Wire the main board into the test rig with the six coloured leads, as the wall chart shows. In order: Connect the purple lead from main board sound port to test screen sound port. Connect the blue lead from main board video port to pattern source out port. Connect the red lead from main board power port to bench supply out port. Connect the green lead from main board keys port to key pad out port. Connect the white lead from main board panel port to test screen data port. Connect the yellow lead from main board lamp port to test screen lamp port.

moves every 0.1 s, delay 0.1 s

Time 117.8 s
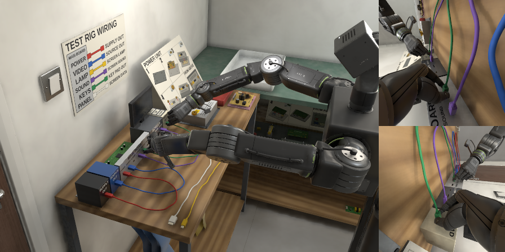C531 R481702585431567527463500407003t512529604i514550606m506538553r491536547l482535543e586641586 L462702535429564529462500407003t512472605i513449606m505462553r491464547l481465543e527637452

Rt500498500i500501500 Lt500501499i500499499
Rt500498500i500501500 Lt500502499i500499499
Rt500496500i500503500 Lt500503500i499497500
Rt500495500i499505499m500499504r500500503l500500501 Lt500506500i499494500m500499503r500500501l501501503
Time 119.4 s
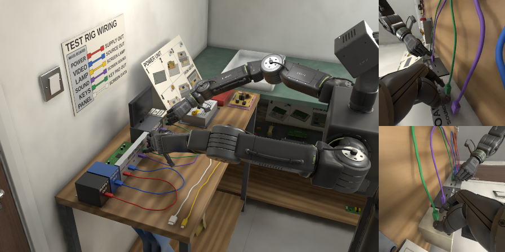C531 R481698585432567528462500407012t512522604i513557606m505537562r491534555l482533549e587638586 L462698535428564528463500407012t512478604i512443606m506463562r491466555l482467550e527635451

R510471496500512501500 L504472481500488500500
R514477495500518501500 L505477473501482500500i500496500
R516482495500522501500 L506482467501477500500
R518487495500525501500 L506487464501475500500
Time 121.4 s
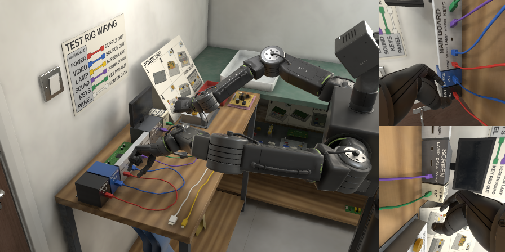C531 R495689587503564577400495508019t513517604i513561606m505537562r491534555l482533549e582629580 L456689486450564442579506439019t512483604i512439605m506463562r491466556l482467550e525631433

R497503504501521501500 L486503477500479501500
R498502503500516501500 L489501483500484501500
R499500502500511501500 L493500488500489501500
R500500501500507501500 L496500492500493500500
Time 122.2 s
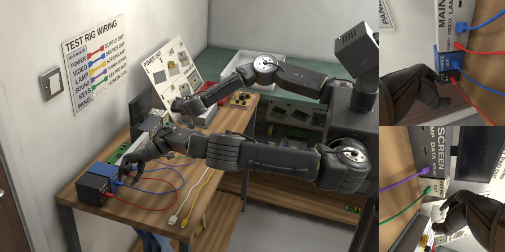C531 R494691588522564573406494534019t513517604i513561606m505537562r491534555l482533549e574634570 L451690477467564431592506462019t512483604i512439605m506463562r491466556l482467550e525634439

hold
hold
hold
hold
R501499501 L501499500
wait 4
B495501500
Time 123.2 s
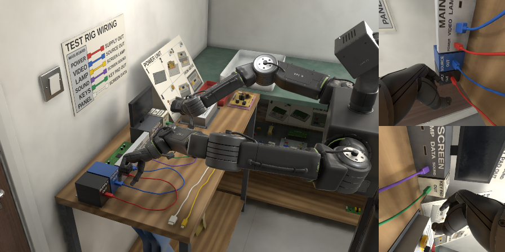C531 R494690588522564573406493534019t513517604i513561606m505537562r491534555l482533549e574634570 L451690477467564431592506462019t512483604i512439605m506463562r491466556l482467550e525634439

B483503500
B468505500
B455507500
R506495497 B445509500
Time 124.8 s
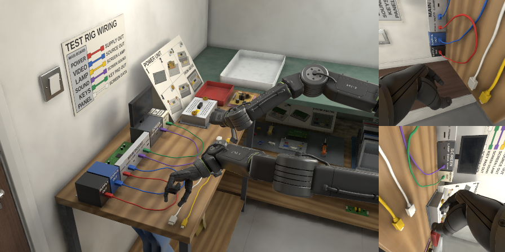C531 R533690565522564573406493534019t513517604i513561606m505537562r491534555l482533549e613634547 L490690454467564431592506462019t512483604i512439605m506463562r491466556l482467550e564634415

hold
R500502500 L500502500
R501509500500501500500 L500509499
R501519500500502500500 L500519499500499501500
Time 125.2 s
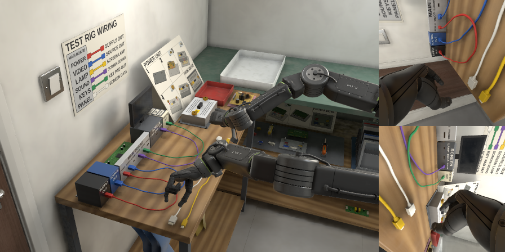C531 R533691565522564573406494534019t513517604i513561606m505537562r491534555l482533549e613634546 L490691454467564431592506462019t512483604i512439605m506463562r491466556l482467550e564634416

R501531500500503500500 L500531499
R500539499500504500500 L499539499
R500539499 L499539499
R501534499 L500534499500499500500
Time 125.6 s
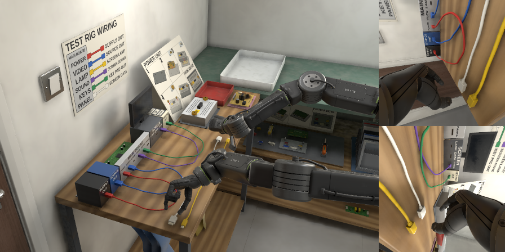C531 R533702565525564572407494537019t513517604i513561606m505537562r491534555l482533549e610642543 L489702454467564430593507463019t512483604i512439605m506463562r491466556l482467550e563641418

R502525499 L501525499
R502517500 L502517499
R502510500 L501510500
R501505500
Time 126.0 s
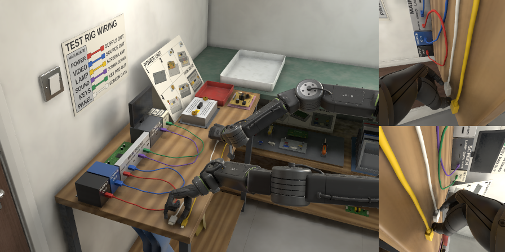C531 R533708565525564572408494538019t513517604i513561606m505537562r491534555l482533549e610646542 L489708454468564430593506464019t512483604i512439605m506463562r491466556l482467550e564645420

L501502500t501500500
R501502500
hold
Lt503500501
hold
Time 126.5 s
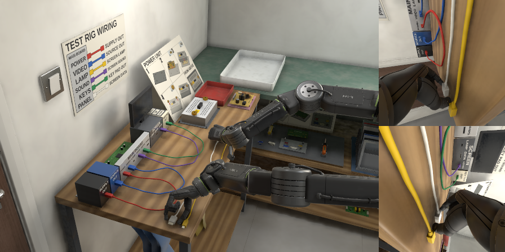C531 R533709565525564572408494538019t511518604i513561606m505537562r491534555l482533549e610647541 L489709454468564430593506463018t510482605i512439605m506463562r491466556l482467550e564646420

Lt504501501
Rt502503501i500496500l501499501 Lt503497500i500504500
Rt502505501i500494500 L501500500t502494500i500506500
R500501500t502505500i500494500 L500500502i500506500
Rt502507500i500494500 L500500502t502494500i500506500
Rt502507500i500494500 Lt503494500i501506500
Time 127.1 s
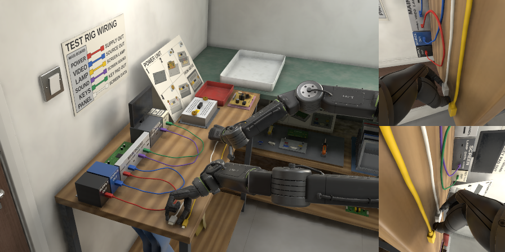C531 R533709565525564572408494538013t510520605i513556606m505537562r491534556l482533550e609648541 L489709454468564430593506464012t510478605i512444606m506463562r491466556l482467550e564647421

R501500500i500494500 Lt503494500i501506500
Rt503503500i501495500 Lt503497499i501503499
Rt503507498i501493498 Lt503493498i501507498m500500499r500500499l501500499
R501499500t504512497i502489496m500500498r500500498l500500498 Lt503488497i501512496m500500497r500500497l501500498e501499503
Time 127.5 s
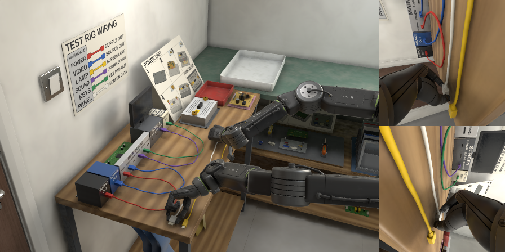C531 R533709565525564572408494538009t510523605i513553606m505537562r491534556l482533550e609648541 L489709454468564430593507463009t510476605i513447606m506463562r491466556l482467550e564647421

R501496500500499501500t503516495i502486494m500500497 L501496500500501500500t503486496i502513495
R501490500500498500500t503513496i502489496r500500497l501500498 L502490500500502500500m500500497l501500498
R502480499500495500500t502509498i501493498m500500497l501500498 L503480501500505500500t503489497i502509497m500500497r500500498l501500498
R503472498500492500500t502507498i501494498r500500498 L505471504500508500500t502493499i501506499r500500498
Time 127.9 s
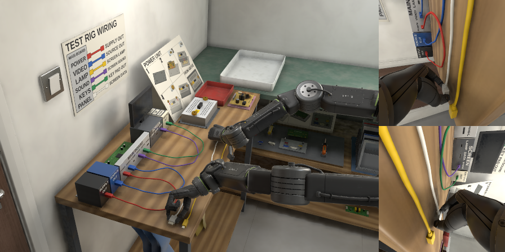C531 R532708565524564573407493537007t511524605i513552605m505537560r491533553l483533548e610646543 L489708454467564431592506462007t511475604i513448605m506463559r492466553l483467548e564644420

R503468495500486500500m500500497r500500498l500500498e511469518 L509469513500514500500m500500497r500500498l500500498
R502470491500481500500t501507498 L514470522500519500500r500499498e500476486
R502475488500477500500t501509498i501492498m500500498r500501498l500501499 L518475530500523500500t501493498l500499499e501477489
R502479487500475499500t501510497i501490497m500500498l500501499e519482524 L520479534500525500500t501492497i501509497l500499499e501479491
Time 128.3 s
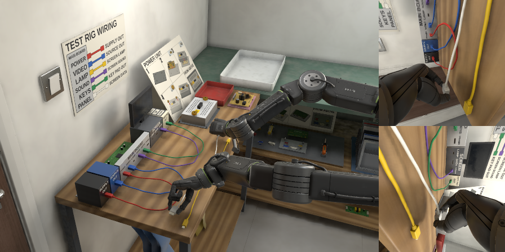C531 R532700564515564575403493525008t511524605i513552605m505537557r492533551l482533546e613638547 L491700458459564435587506451008t512476605i513447606m506463556r492466551l482467546e563639416

R502483487500475499500t501511497i502489497m500500498r500501498l500501498e521491526 L521482537499525500500t501490497i501510497m500500499r500499499e501485495
R501485487500474499500t501512497i502488496m500500498r500501498 L522485538499525500500t500489497i501511496m500499498r500499498l500499499e502487496
R501487487500474500500t501513497i502487496m500501498 L522487539499526500500t501487497i502512496l500499498e502488498
R501487487500474500500t502514496i502486495r500501498l500501499 L522488539500526499500t501486496i502513496r500499498
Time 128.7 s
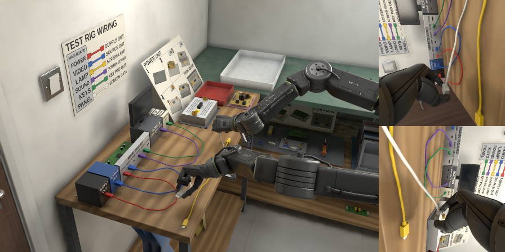C531 R532694559493564577400494495008t511524604i514552606m505537554r492535549l482534544e621632557 L497694471441563449569506428008t511476604i513448605m506462554r492465549l482466545e564631413

R501489487500474500500 L522489538500526499500m500500499
R501490487500474500500r500501499l500501499 L522490538500526499500
R501492487500474500500 L521491538500526500500i502514495
R501493487500474499500 L520493538500526500500
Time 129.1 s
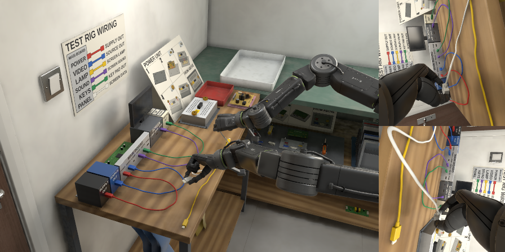C531 R531690555472564572406494468008t510525604i514552605m505538553r492535547l482535543e627630563 L503690484430563467546505412008t511475604i513448606m506462553r492464548l482465543e564629413

R501495488500474499500 L520495537500526500500e501496506
R500496488500474499500 L520497537500526499500
R500498489500474500500 L520498536500526499500
R500500488500474500500 L519500536500526499500
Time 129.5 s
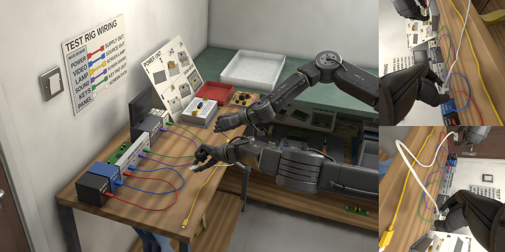C531 R530689551454564562418496443008t510525604i514552605m505538553r492536547l482535543e632628566 L509689496424564487520504402007t511475604i513448605m506462553r492464547l482465543e565628414

R500502489500474500500 L519502536500526500500
R500504489500474500500 L519504536500526500500
R500505490500474499500 L518505535500526500500
R500506490500474499500 L518506534500525499500
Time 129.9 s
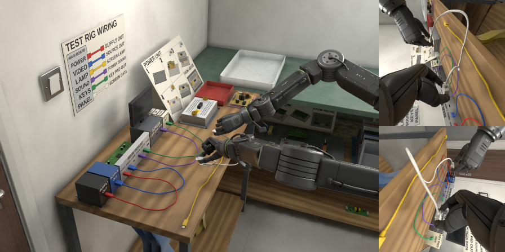C531 R530690547440564549434496425008t510525604i514552605m505538553r492536547l482535543e633629568 L514689507423564505496504400007t511475604i513448605m506462553r492464547l482465543e565628417

R500505490500477499500 L516506531500522499500
R500504492500481500500 L513504526500519500500
R500503494500486500500t503512497i500488496r500501499 L510503519500514500500
R501502495500490500500t503508498i500492498 L507501512500510500500
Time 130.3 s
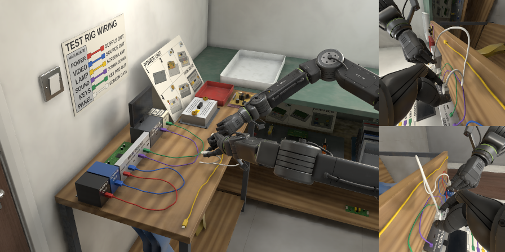C531 R529692544430564531458496410008t510525604i514552605m505538553r492536547l482535543e632628567 L519692519428564525470503405007t511475604i513448605m506462553r492464547l482465543e566629424

R501501496t503507498i500494498m500500501r500500501l500500501 L504500506t501490498i501510497
Ri501493498 Lt501494498i501506498
Rt501507499m500499502r500499502l501499502 Lt501493498m500500501r500500501l500500501
Rt500507499 Lm500501502l500501501
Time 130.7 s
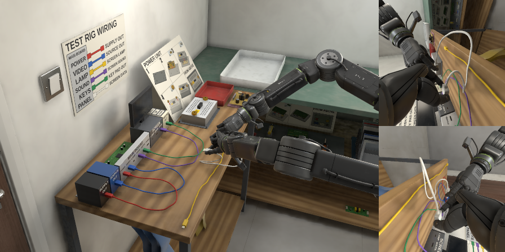C531 R529692543428564526464496407008t512524604i513552606m505538554r492536548l481535544e632628567 L520692521429564530464503407008t510476604i513448605m506462553r492464547l482465543e566629425

L501500499
hold
hold
Lm500500501r500501501l501500501
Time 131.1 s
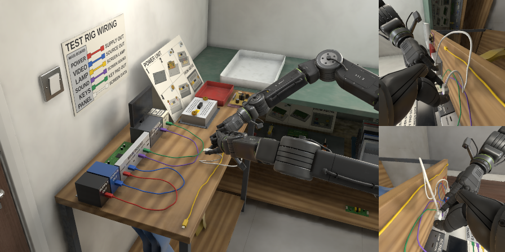C531 R529692543428564526464496407008t511524605i513552606m506537555r492535549l482534545e632628567 L520692521430564530464503407008t510476604i513448605m506463555r492464548l482466544e566629425

hold
R500499498
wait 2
R501499499
hold
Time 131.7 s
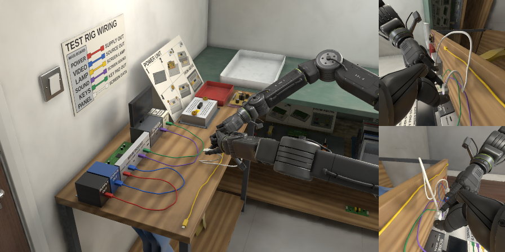C531 R529692542428564526464496407008t511524605i513552606m506537555r492535549l482534545e632628566 L520692521430564530464503407008t510476604i513448605m506463556r492465549l482466545e566629425

Rt499507498m500500501 L501499498
hold
hold
hold
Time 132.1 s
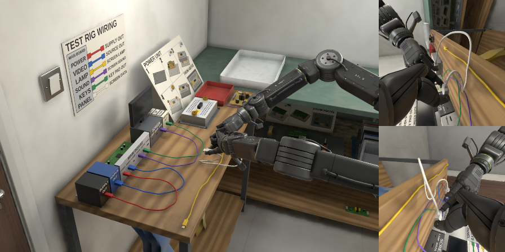C531 R529692542428564526464496407008t510524605i513552606m506537556r492535549l482534545e632628567 L520692521429564530464503407008t510476604i513448605m506463556r492465549l482466545e566629425

B504500500
B513500500
B524500500
B533500500
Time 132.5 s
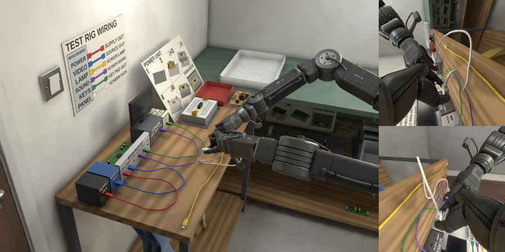C531 R525692544427564526464496407008t509524605i513552606m506537556r492535549l482534545e627628568 L517691523429564530464503407008t510476604i513448605m506463556r492465549l482466545e561629427

B541500500
L500500500 B546500500
B550500501
Rt502507498 B551500501
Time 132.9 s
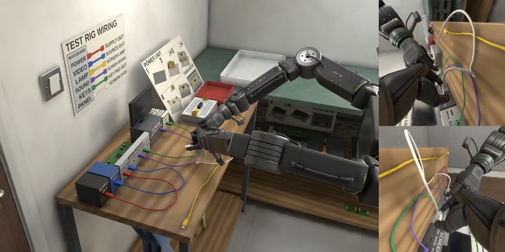C531 R509692550428564526464496407008t509524605i513552606m506537556r492535549l482534545e615628573 L501692529430564530464503407008t510476604i513448605m506463556r492465549l482466545e549629432

B551500500
B547499500
B542499500
B535500500
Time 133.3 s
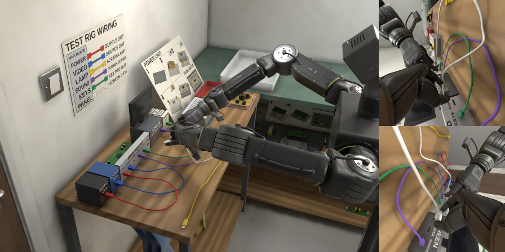C531 R490693558428564526464496407008t510524604i513552606m506537556r492535549l482534545e596628581 L482693536430565530464503407008t510476604i513448605m506463556r492465549l482466545e530629439

B526500500
B516500501
hold
hold
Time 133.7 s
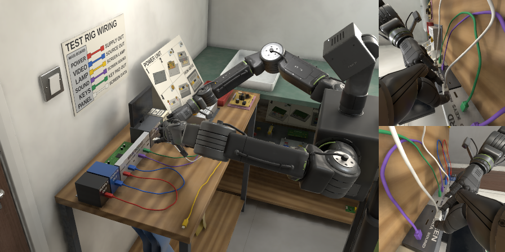C531 R481692561428564525464496407008t510524604i513552606m506537556r492535549l482534545e585628585 L473692540430565529464503407008t510476604i513448605m506463556r492465549l482466545e519629443

hold
hold
hold
hold
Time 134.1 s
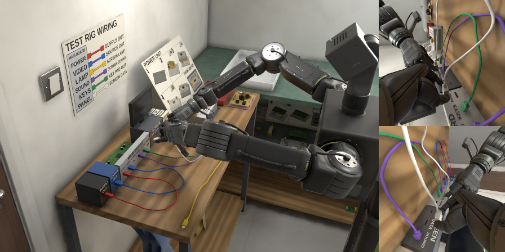C531 R481692561428564525464496407008t510524604i513552606m506537556r492535549l482534545e585628585 L473692539429564530464503407008t510476604i513448605m506463556r492465549l482466545e519629443

hold
hold
hold
hold
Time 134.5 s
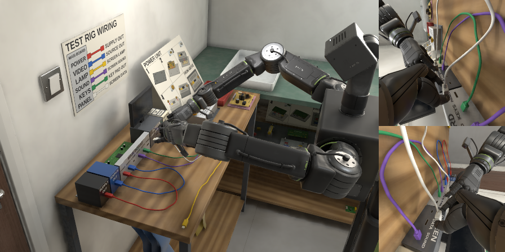C531 R482692561428564526464496407008t510524604i513552606m506537556r492535549l482534545e585628585 L473692539429564530464503407008t510476604i513448605m506463556r492465549l482466545e519629443

R498506499 L499506501
R496512499500500499500 L497512504500500501500
R494519500500501498500 L495519507500501502500
R492521500 L493523508500501503500
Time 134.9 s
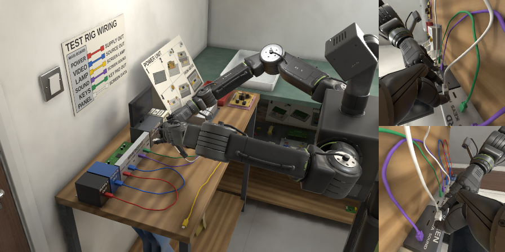C531 R480695561428565526464497407008t510524604i513552606m506537556r492535549l482534545e583630584 L472695540429564530464503407008t510476604i513448605m506463556r492465549l482466545e519632445

R490520500 L491521508
R490516501500500499500 L491517507
R491510502 L491511505501500501500t502493499
R493506502 L493506503
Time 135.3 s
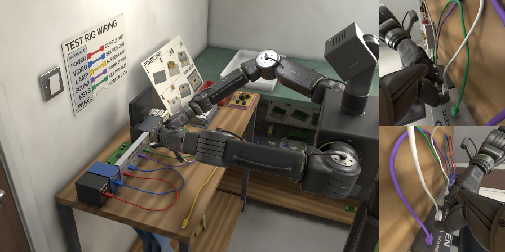C531 R477701561429566526463497407008t510524604i513552606m506537556r492535549l482534545e580634583 L469701543428563530463502407008t510476604i513448605m506463556r492465549l482466545e519638448

hold
R498501500 L498500500
hold
hold
